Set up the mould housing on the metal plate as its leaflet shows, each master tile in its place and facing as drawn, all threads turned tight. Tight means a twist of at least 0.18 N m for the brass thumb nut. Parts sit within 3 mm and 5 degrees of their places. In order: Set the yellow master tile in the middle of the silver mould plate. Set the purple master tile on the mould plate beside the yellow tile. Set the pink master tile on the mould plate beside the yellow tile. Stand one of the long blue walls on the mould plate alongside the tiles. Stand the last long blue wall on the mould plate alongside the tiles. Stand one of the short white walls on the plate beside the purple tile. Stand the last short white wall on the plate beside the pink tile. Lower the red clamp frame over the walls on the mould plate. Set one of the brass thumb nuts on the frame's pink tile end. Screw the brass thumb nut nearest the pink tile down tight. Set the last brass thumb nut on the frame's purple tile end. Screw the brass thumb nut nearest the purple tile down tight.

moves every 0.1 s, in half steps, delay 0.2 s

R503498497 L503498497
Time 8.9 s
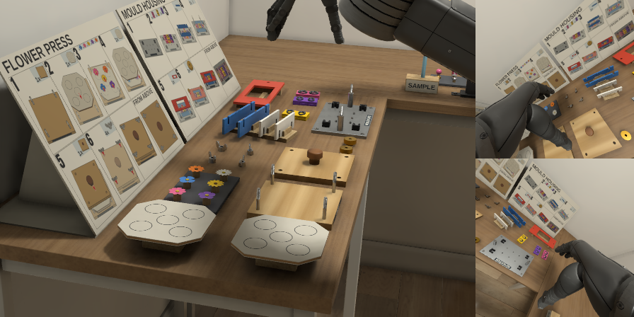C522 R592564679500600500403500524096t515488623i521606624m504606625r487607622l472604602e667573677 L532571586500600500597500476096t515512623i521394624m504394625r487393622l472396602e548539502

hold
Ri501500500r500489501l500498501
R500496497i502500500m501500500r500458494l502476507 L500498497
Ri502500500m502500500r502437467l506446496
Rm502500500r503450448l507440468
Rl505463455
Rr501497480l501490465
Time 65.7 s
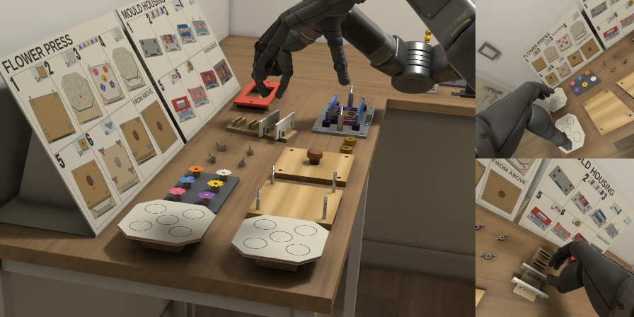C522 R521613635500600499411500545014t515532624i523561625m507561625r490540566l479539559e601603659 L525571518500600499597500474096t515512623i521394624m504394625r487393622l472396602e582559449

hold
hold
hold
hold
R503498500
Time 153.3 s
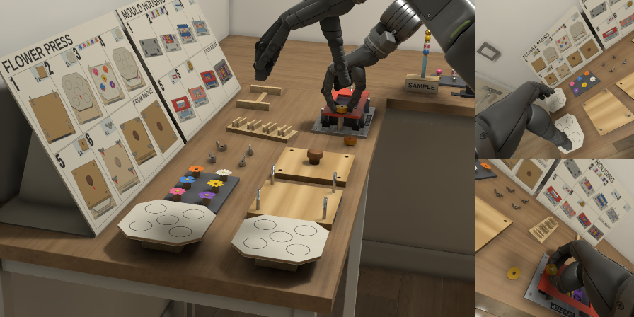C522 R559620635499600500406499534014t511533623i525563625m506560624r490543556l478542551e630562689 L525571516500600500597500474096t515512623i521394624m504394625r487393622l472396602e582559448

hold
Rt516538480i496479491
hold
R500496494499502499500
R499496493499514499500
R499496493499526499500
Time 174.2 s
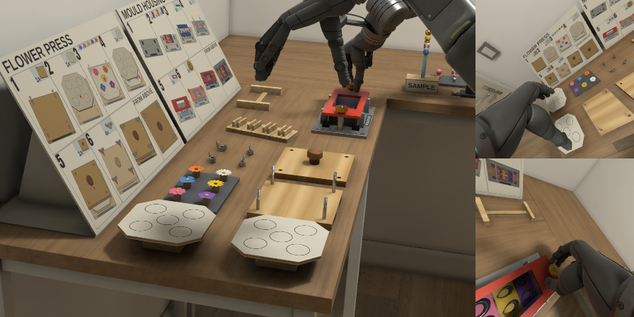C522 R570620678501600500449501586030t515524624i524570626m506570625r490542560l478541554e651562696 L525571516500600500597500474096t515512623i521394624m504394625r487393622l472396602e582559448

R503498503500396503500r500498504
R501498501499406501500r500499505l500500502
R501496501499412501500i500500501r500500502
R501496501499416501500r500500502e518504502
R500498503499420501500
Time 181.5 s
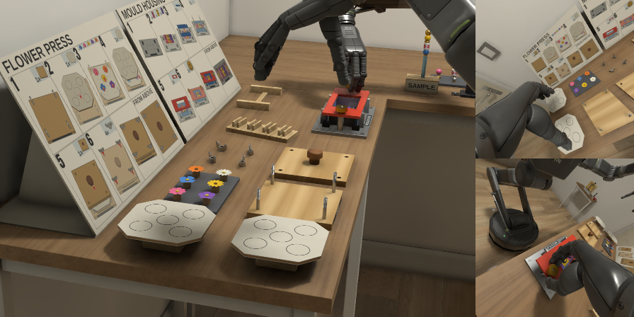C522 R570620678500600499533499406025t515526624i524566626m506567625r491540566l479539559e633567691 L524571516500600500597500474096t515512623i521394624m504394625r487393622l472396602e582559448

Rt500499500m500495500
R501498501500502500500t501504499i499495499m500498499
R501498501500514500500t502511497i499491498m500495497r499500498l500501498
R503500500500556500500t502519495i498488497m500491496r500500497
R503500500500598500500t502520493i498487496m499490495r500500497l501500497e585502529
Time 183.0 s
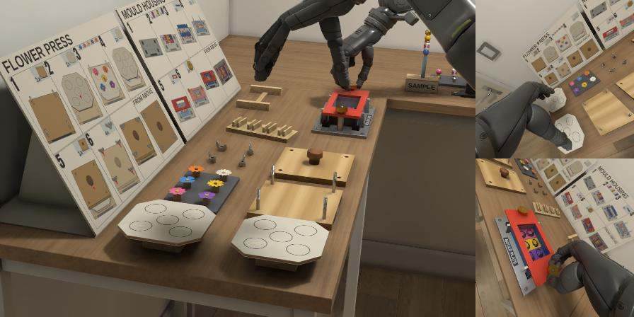C522 R570620678500600500402500481017t514530624i524562626m506563625r491541557l479540552e671571698 L524571516500600500597500474096t515512623i521394624m504394625r487393622l472396602e582559448

R503498497501590499500
R503498497503596500500r500501499l500501499
R501498499503602500500
R501498499500612500500e395468488
R500498497500620500500
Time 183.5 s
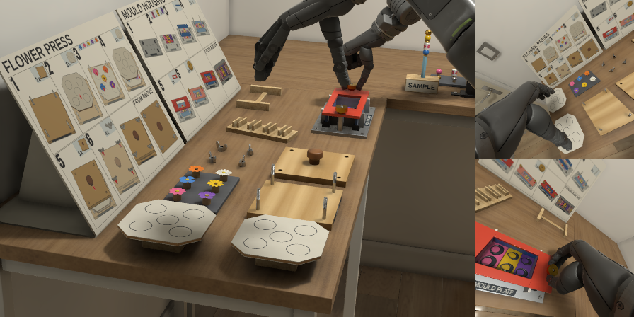C522 R570620678500600500419500559017t515531624i524563626m506563625r490542556l478542551e661567697 L524571516500600500597500474096t515512623i521394624m504394625r487393622l472396602e582558448

R500498497501624499500
R500500497500622497500e389474464
R500500497500620497500e399454454
R501498499501600499500e424450457
R501498499501554499500
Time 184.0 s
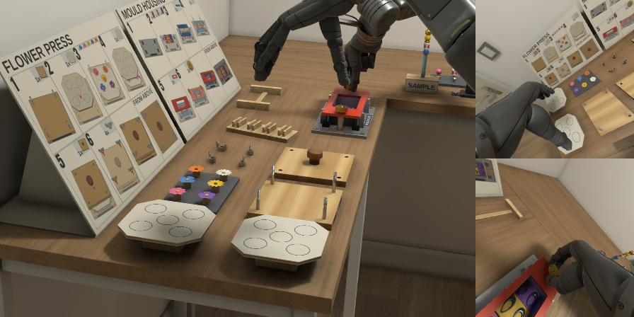C522 R570620678499600499514501599017t515530624i524562626m506563625r490542556l478542551e633559690 L524571516500600500597500474096t515512623i521394624m504394625r487393622l472396602e582559448

R501498499
hold
hold
Rt501511497i499493498m500495498
Rt500501500i500499500m500499500
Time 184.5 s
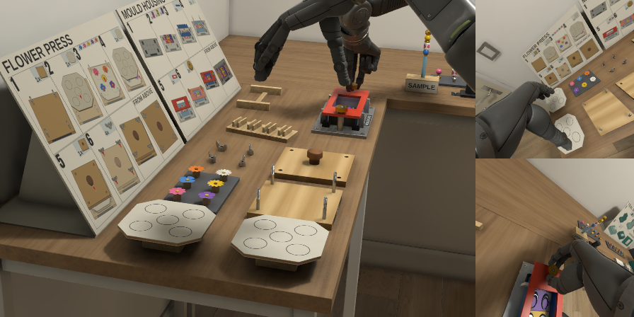C522 R570620678500600500547500588017t515530624i524562626m506562625r490542556l478542551e628555687 L525571516500600500597500474096t515512623i521394624m504394625r487393622l472396602e582559448

Rt500499500i500501500m500501500
R501498499500490500500t500499500i500501500m500501500
R501498499500450500500t500498500i499502500m500502500
R503498500500406500500t500497500i499502500m500502500
R503498500500384500500t500496500i499506499m500504499r500498502l500499501e589506536
R503498500500378500500m500504499r500498506l501498505
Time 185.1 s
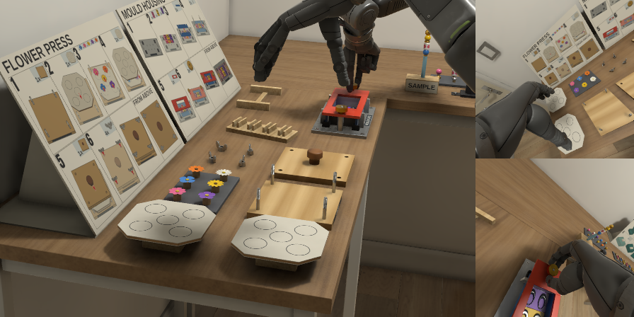C522 R570620678500600500514500599024t515527624i524566626m506566626r490542556l478542551e634556690 L524571516500600500597500474096t515512623i521394624m504394625r487393622l472396602e582559448

R503498500500376500500i500502499m501502500r500499505l500499503
R504500501499378501500r500500503l501498505e621546527
R504498501500388503500r500500502l501499504
R503496500500400503500r500500502
R501496501499408501500r500500502l500500502
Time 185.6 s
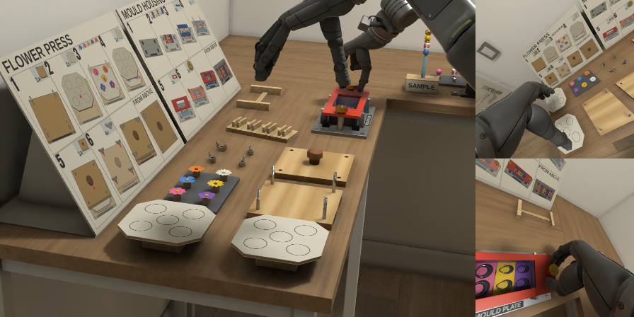C522 R570620678501600500419500559030t515525624i524570625m507569625r490541562l479539557e662564697 L525571516500600500597500474096t515512623i521394624m504394625r487393622l472396602e582559448

R500498503499414501500r500500502l500500502
R501498501499418501500r500500502
R501498501500418500500r500500502
R501498501500418500500
R499496501501418501500
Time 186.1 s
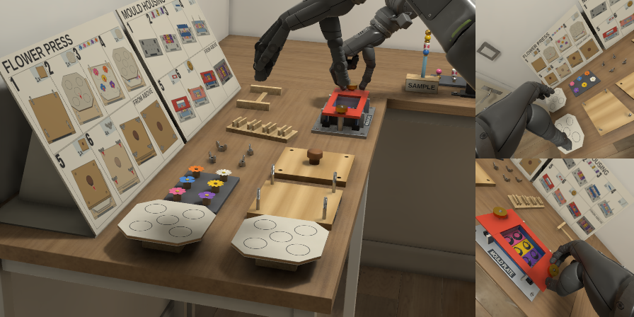C522 R571620678501600500401501484030t515524624i524570625m507569625r490541565l479539560e671569697 L524571516500600500597500474096t515512623i521394624m504394625r487393622l472396602e582559448

R500496500501414501500
R501498499500404500500e438504499 Le499500499
R501498499500394500500
R501500499500386500500
R499496499500382500500
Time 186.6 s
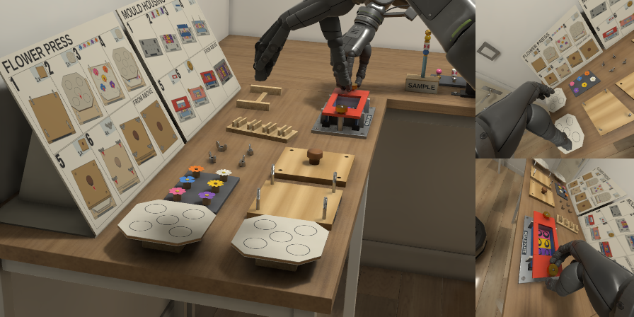C522 R570620679501600500446501416030t515524624i524570625m507569625r490540566l479539560e657569697 L524571516500600500597500474096t515512623i521394624m504394625r487393622l472396602e582559448

R500496497500378500500e383488469
R500496497500388500500t500502500i500497500m500497500
R501496499500430500500t500504500i500496500m500495500
R503500500501474499500i500496500m500495500e475492488
Rt500504500i500496500m500495500
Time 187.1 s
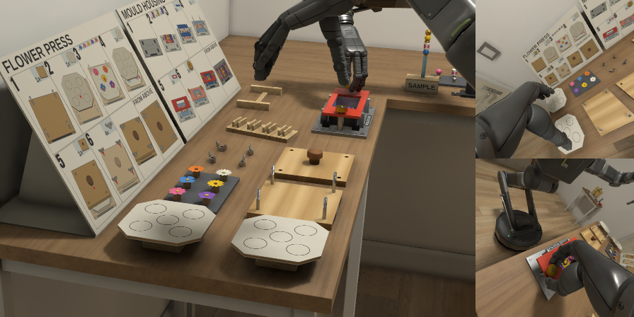C522 R570620678500600499535499406025t515526624i524567625m507566625r490541566l479539560e633568691 L524571516500600500597500474096t515512623i521394624m504394625r487393622l472396602e582559448

Rt500499500i500496500m500498500
R503498500501502499500i500495500m500500499
R501498501501514499500t501506498i500498499m499496498l500500499
R501498501500556500500t502514497i499495498m499492497r500500498l500500497
R504498501501598501500t502520495i498492497m499490497r500500497l501500497
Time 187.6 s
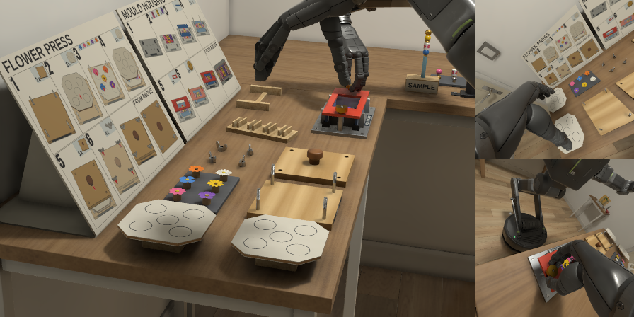C522 R570620678501600500533500406021t515527624i524564626m506564625r490540566l479539560e633567691 L524571516500600500597500474096t515512623i521394624m504394625r487393622l472396602e582559448

R506498500501618501500t502520494i498490496m500490496e610506532
R506498500499620501500t502518494i498490497r500500497l501501498
R504498499499614501500r500500497l501500498
R503498500499606501500t504518494l500500498
R503498497500598503500r500500497l500500498
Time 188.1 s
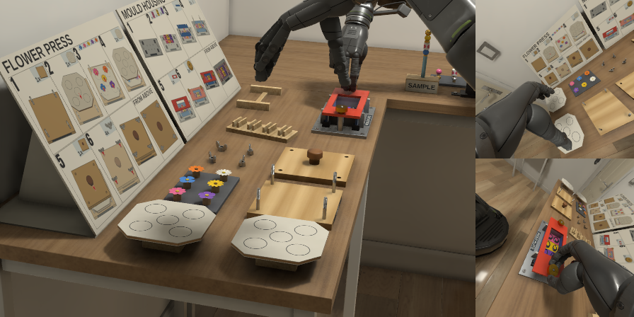C522 R570620678501600500441501419017t513531624i524563625m506563625r490540561l479540556e658569697 L525571516500600500597500474096t515512623i521394624m504394625r487393622l472396602e582559448

R503498497501590501500e552502502
R503498497500586500500r500501497l500501498
R503498497500584500500
R503498497500584500500
R503498497501586501500r499501499l500501499
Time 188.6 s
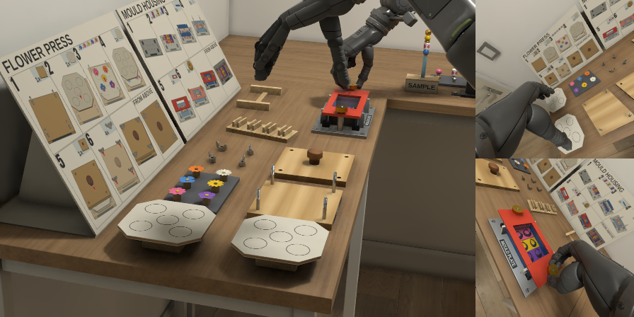C522 R570620678501600500401501489017t514531624i524564625m506563625r490541558l479541553e671570698 L524571516500600500597500474096t515512623i521394624m504394625r487393622l472396602e582559448

R501498496501590501500
R500498497500596500500
R500498497501604499500m499489495r500501499l500501499e419472498
R500498497501612499500
R500498497501620499500
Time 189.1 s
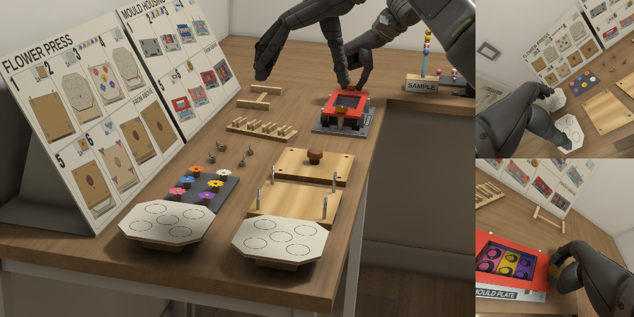C522 R570620678500600499425501566017t514531624i524564625m506563625r490542557l478542551e661567697 L525571516500600500597500474096t515512623i521394624m504394625r487393622l472396602e582559448

R501498499501622499500e381474471
R501498499501624499500e383472461
R500498497501624499500e399452454
R500496500501600499500e425454458
R501496499501554499500
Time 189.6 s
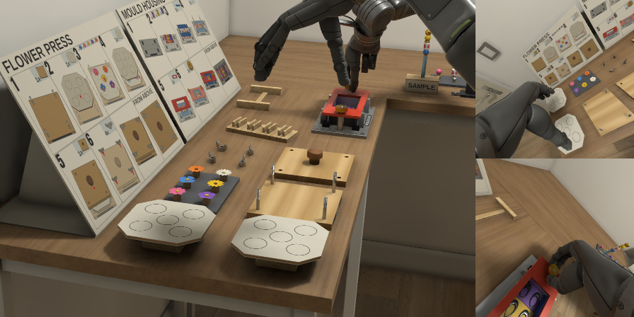C522 R570620678499600499525501597017t514531624i523564625m505562624r490543556l478542551e633559690 L524571516500600500597500474096t515512623i521394624m504394625r487393622l472396602e582559448

hold
Rt503515495i499491497m501491497
Rt502511497i499493498m501493498
Rt501506499i499496499m500496499
Rt500501500i499500500m499499500
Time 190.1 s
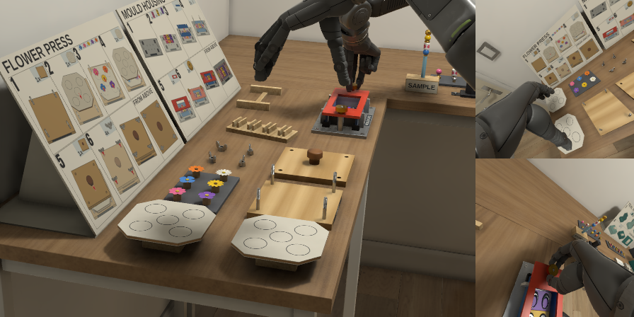C522 R570620678500600500547500588018t515530624i524564625m506563625r490543556l478542551e628556687 L525571516500600500597500474096t515512623i521394624m504394625r487393622l472396602e582559448

R500498500500498500500t499500500i500501500m499500499
Rt500499500i500501500m499501499
R501498499500476500500t500498499i500502499m500502499
R503498500500432500500t500498500i500502500m500502500
R504498501500394500500t500498500i500503500m500503500e576502532
R504496501500380500500i500502500
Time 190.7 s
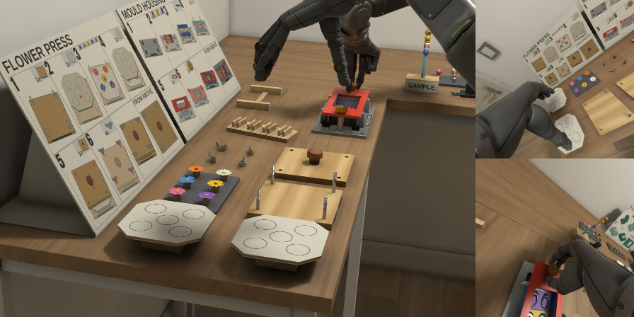C522 R570620678500600500535500594023t514528624i524567625m505566625r490543556l478542551e632556689 L524571516500600500597500474096t515512623i521394624m504394625r487393622l472396602e582559448

R504498499500378500500t501499500m500502500r500498502l500499501e611522536
R503498500499378501500t501498500m501501500r500498506l501498505
R503498500499382501500r500500505l501497505
R501498501500394503500r500500503l500499504
R503498500500402503500r500500502l500500503
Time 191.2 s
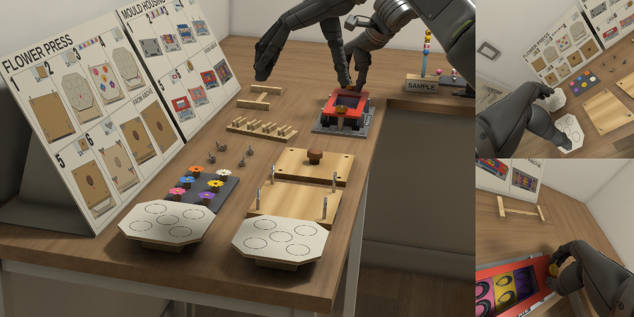C522 R570620678501600499434501575028t515526624i524569625m506568625r490541560l478541554e659563697 L525571516500600500597500474096t515512623i521394624m504394625r487393622l472396602e582559448

R501498501500410500500r500500502l500500502e549522502
R501498501499416501500r500500502
R501498501499418501500r500500502l500500501
R503498503499418501500r500500502l501500501
R500496503501418501500r500500502
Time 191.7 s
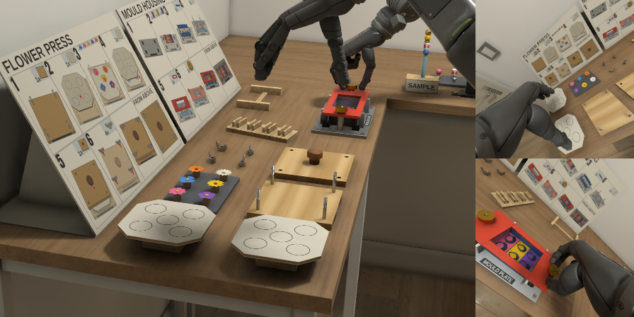C522 R570620678501600500400501500029t515525624i524569625m506568625r490541563l478540558e671569697 L524571516500600500597500474096t515512623i521394624m504394625r487393622l472396602e582559448

R500498500501418501500
R500498500500410500500r500499501l500499501e449502500
R500498500500400500500
R501498499500390500500
R500496497500384500500
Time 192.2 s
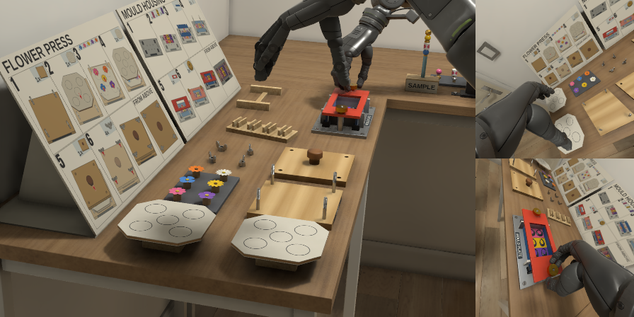C522 R570620679501600500428500430029t515525624i524569625m506568625r490540566l479539559e660569698 L525571516500600500597500474096t515512623i521394624m504394625r487393622l472396602e582559448

R500498497500378500500
R500498497500376500500e384492465
R501498499500402500500t500503501i500496501m500496501
R501496499501452499500
Rt500504500i500495500m500496500
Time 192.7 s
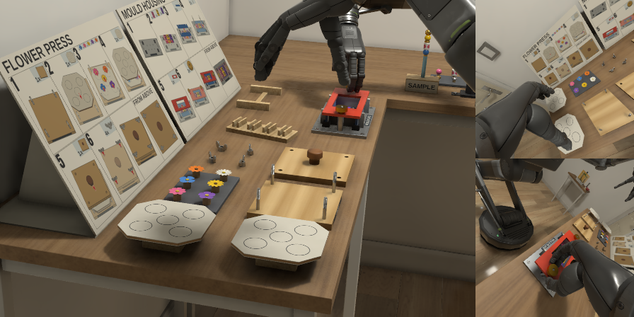C522 R570620678500600499526499403028t515525624i524569625m506568625r490540566l479539560e634567691 L524571516500600500597500474096t515512623i521394624m504394625r487393622l472396602e582559448

Rt500506500i500493500m500494500
Ri500493500
R501498501500502500500t501504499i500497499m500498499
R501500501500530500500t502512496i499494497m500495497r500501498l500501498
R504500501501576501500t502520493i498491496m500492495r500500497l501500497e566496525
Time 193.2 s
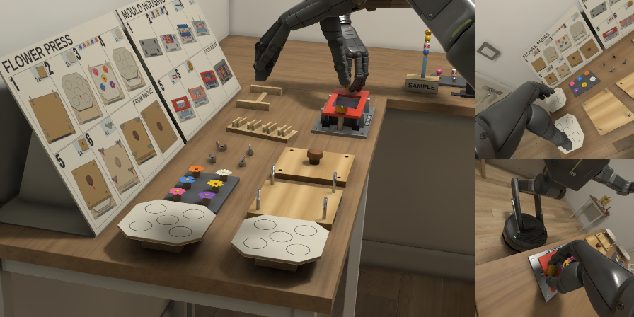C522 R570620678500600500537500407019t515528625i524563627m506563626r490540566l479539560e632567691 L525571516500600500597500474096t515512623i521394624m504394625r487393622l472396602e582559448

R504498501501608501500t502521493i498489496m500490496r500500497l501501497
R506498500500620500500r500500497l501501497
R504498499499618501500m500490496r500500497
R503498500499610501500t504519493r500500497l500500498
R504498499499604501500r500500497l500500498
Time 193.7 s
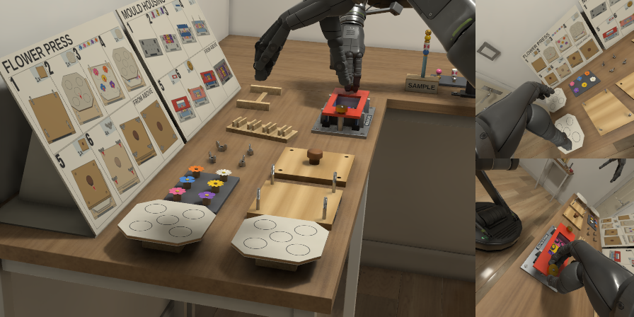C522 R570620678501600500460501408017t513531624i524563625m506564625r490540562l479540556e655569697 L525571516500600500597500474096t515512623i521394624m504394625r487393622l472396602e582558448

R503498497501596501500
R503498497501588501500t504519494r500501497l500501498
R503498497500584500500
R503498497500584500500
R503498497500584500500t504519494r499501499l500501499e496492501
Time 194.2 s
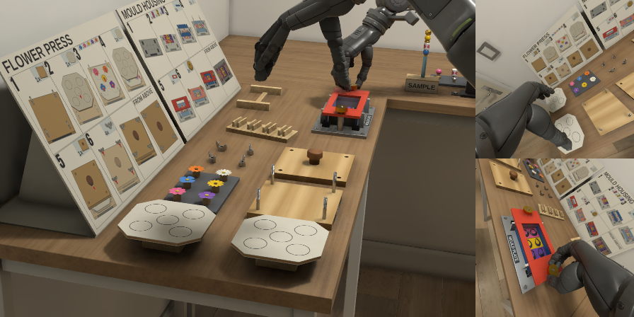C522 R570620678500600500404500473017t514531624i525563625m507563625r490541558l479541553e670571698 L524571516500600500597500474096t515512623i521394624m504394625r487393622l472396602e582558448

R503498497500586500500 Le496506501
R501498496503592500500
R501498496501596499500i497488496m499489495r500502499l500500499e436476501
R500498497501606499500
R500498497501616499500
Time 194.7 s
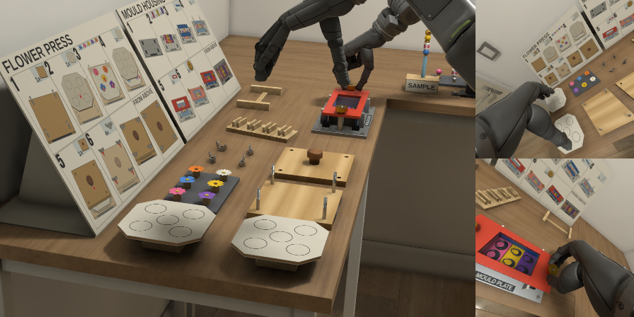C522 R570620678500600499413500550017t515531624i525563625m507563625r490542557l478542551e663568698 L524571516500600500597500474096t515512623i521394624m504394625r487393622l472396602e582559448

R500498497501622499500
R500498497501624499500e381478468
R500498497501624499500e389466458
R500498497503620497500m500491496e400446450
R501496499503582497500e435452460
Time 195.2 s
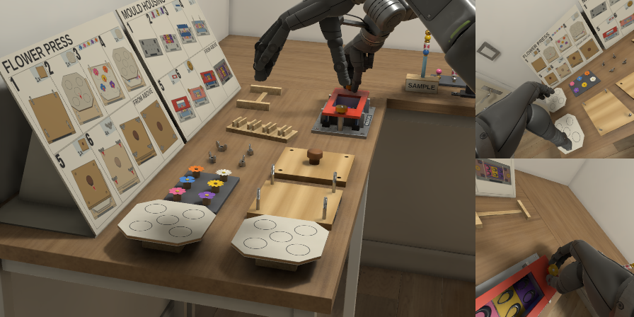C522 R570620678499600499501501600017t515531624i524563625m506563625r490543556l478542551e636561691 L524571516500600500597500474096t515512623i521394624m504394625r487393622l472396602e582559448

R501496499501534499500
R501496499500508500500
hold
hold
Rt502517495i499490497m499492497
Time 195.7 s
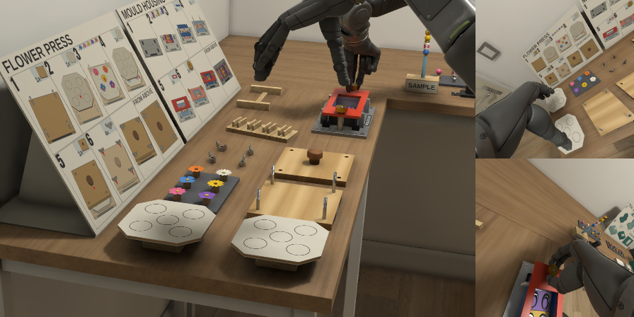C522 R570620678500600500547500588017t516530624i524563625m506563625r490543556l478542551e628555686 L525571516500600500597500474096t515512623i521394624m504394625r487393622l472396602e582559448

R500498500500498500500t501507498i499496499m500497499
Rt500499500i500501500m501500500
R501498499500490500500t500499500m501501500
R501498499500450500500t500498500i500502500m500502500
R501498501500406500500t500498500i500502500m500502500e563498527
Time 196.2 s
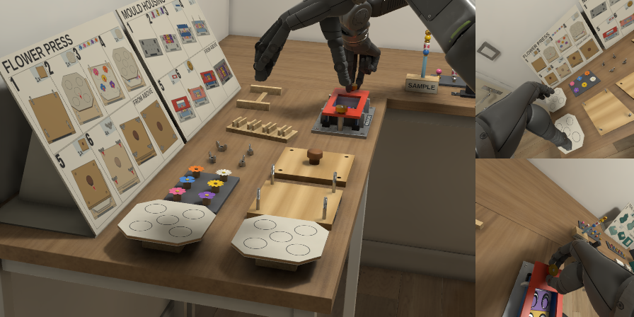C522 R570620678500600500544500590021t515529624i524565626m507564625r490543556l478542551e628555687 L524571516500600500597500474096t515512623i521394624m504394625r487393622l472396602e582559448

R503498500500384500500t500496500i500503500m500503500
R504498499500380500500m500502499
R506498500500378500500e620534536
R504498501500378500500
R504498501499388501500m500500501r500500503l500499501
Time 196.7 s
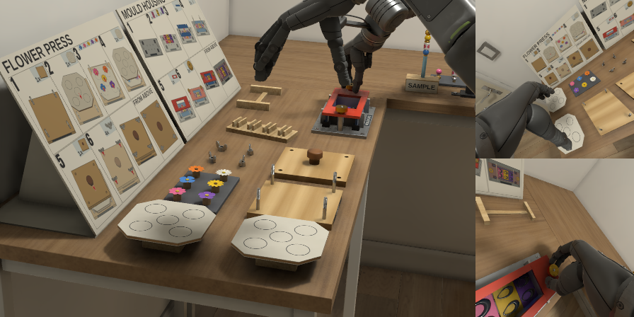C522 R570620678501600500450500587028t515525624i524568626m506568624r490543556l478542551e651559695 L524571516500600500597500474096t515512623i521394624m504394625r487393622l472396602e582559448

R503500500499402501500m500501501r500498506l501498505
R501498501500410503500r500497507l501499504
R501498501499414501500r500499504l501499506
R501498501500418500500r500500502
R501498501500418500500r500500502l500499504
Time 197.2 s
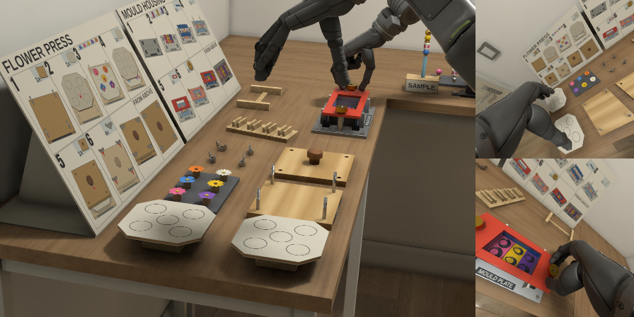C522 R570620678500600500401500513029t515525624i524569626m507569625r490541563l479540556e670568697 L524571516500600500597500474096t515512623i521394624m504394625r487393622l472396602e582559448

R503498503500418500500l500500502
R501498501499418501500r500500502
R500498500500414500500r500499501e458500500
R500498500501404501500r500499501e438510499 Le497504500
R501498499500394500500
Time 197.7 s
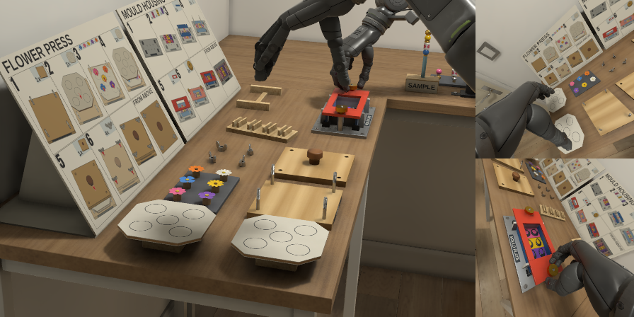C522 R570620679501600500418500443029t515525624i524569626m506569625r490541565l478539559e665569698 L525571516500600500597500474096t515512623i521394624m504394625r487393622l472396602e582559448

R501498499500386500500
R500498497500380500500
R500498497500376500500e383496469
R500498497500388500500t500503500i500496500m500497500e397486464
R501496499500432500500t500504500i500494500m500495500
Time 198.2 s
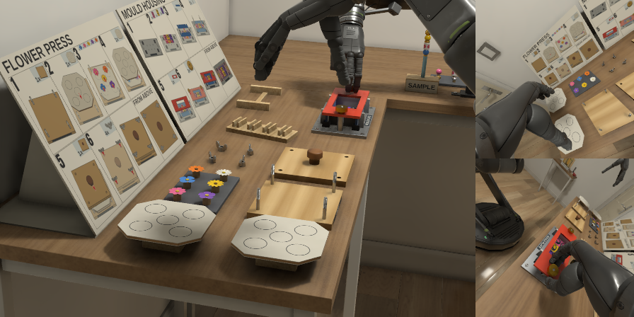C522 R570620678500600499508499400029t515525624i524569626m506569625r490540566l478539559e640569694 L524571516500600500597500474096t515512623i521394624m504394625r487393622l472396602e582559448

R503498500t500504500i500494500m500495500
Rt500504500i500494500m500495500
R501498501503502500500t500499500i499499500m500495500
Rt501504499i499496499m500498499
R501500501501512501500t501513496i498492497m499495497r500501498l501500498
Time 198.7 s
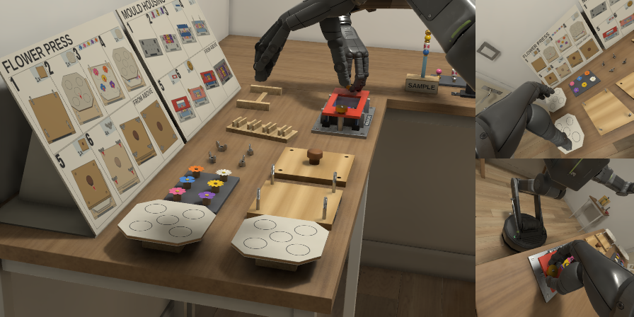C522 R570620678500600499537499407021t515527625i524563626m507564626r490540566l478539559e632568691 L525571516500600500597500474096t515512623i521394624m504394625r487393622l472396602e582559448

R501500501500556500500t502521494i498488496m499491496r500500497
R504498501500598500500t502521494i498488496m499490496r500500497l501500497
R504498501500618500500t503520494i498487496r500500497e609504531
R503498500500622500500m500490496r500500497l500500498
R503498500500614503500r500500497l500500498
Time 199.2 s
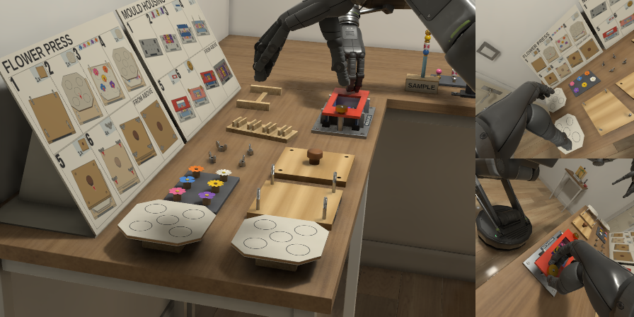C522 R570620678501600500479500402017t513530624i524562626m505563625r490540562l479539556e647569696 L524571516500600500597500474096t515512623i521394624m504394625r487393622l472396602e582559448

R503498500500606503500r500500497l500500498
R503498500499598501500
R503498500500590500500t505519494r500501497l500501498
R501498499501586501500
R503498497501586501500
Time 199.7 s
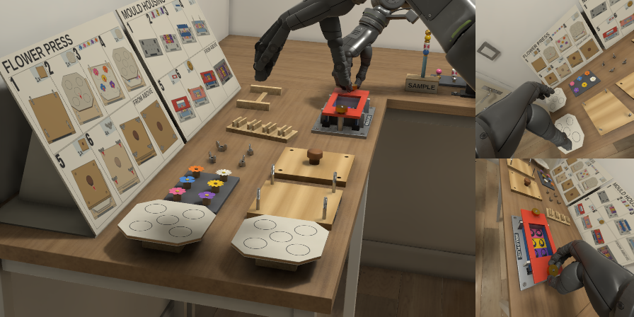C522 R570620678501600499409500459017t513530624i524562626m506563625r490540558l479540553e668571698 L524571516500600500597500474096t515512623i521394624m504394625r487393622l472396602e582559448

R504498499500584500500r500501499l500501498
R503498497500586500500e486488503
R503498497501588499500
R503498497501594499500t505519494r499501499
R501498499501602499500
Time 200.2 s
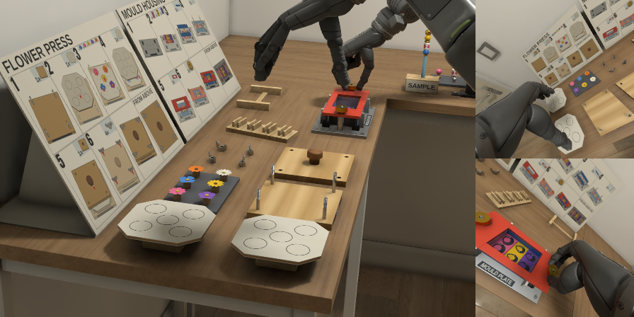C522 R570620678500600499406500535017t514530624i525562626m506563625r490542556l478541551e668570698 L524571516500600500597500474096t515512623i521394624m504394625r487393622l472396602e582559448

R501498499501614499500
R501498499501622499500e379472479
R500498497501624499500
R500498497501624499500e384472462
R500500497500622497500e397446452
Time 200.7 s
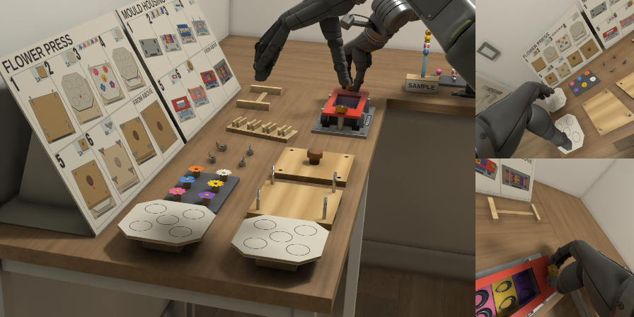C522 R570620678499600499481501598017t515530624i524562626m506563625r490542556l478541551e643565694 L524571516500600500597500474096t515512623i521394624m504394625r487393622l472396602e582559448

R501498499500598497500e421440454
R503496497500552497500
R503496497500518497500
hold
hold
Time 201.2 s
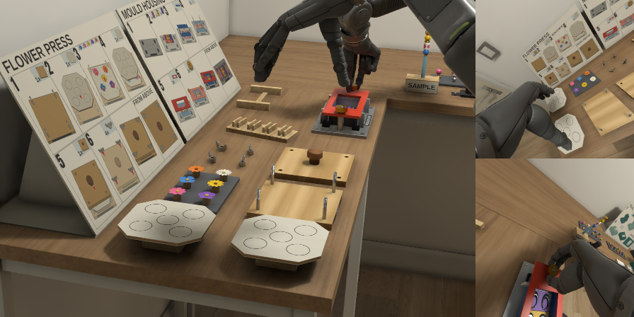C522 R570620678500600500547500588017t515530624i525562626m506563625r490542556l478541551e628556687 L524571516500600500597500474096t515512623i521394624m504394625r487393622l472396602e582560448

R501498499500498500500t502511497i498493498m500495498
Rt500501500i500499500m500499500
Rt500499500i500501500m500501500
R501498499500490500500t500499500i500501500m500501500
R501498499500450500500t500498500i500502500m500502500e530494513
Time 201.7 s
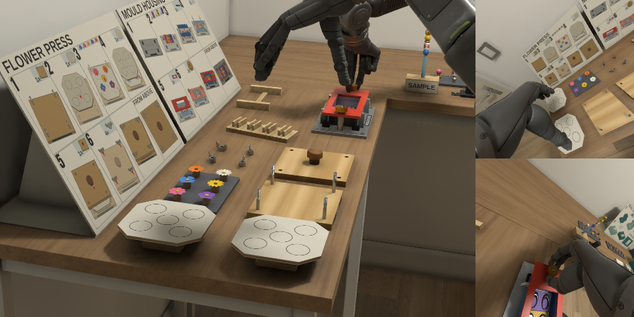C522 R570620678500600500547500588020t515529624i525564626m506564626r490542556l478541551e628556687 L525571516500600500597500474096t515512623i521394624m504394625r487393622l472396602e582560448

R503498500500406500500t500497500i500502500m500502500
R503498500500384500500t500495500i499506499m500504499r500498502l501499502e590508538
R506500500500378500500t500497500i499504499r500498506l501498505
R503498500500378500500m500502500r500499505l500499504e614532534
R503498500500380500500r500500503l501498503
